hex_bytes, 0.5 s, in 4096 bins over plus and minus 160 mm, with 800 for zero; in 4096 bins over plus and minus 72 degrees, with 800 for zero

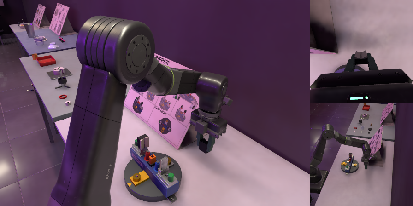R 171 526 598, 0 100 0, 68 0 -74, 32. Base. Camera 613, 0 51 86, 100 0 0

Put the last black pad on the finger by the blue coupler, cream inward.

5ED8A06D08018055B6CDD800800800
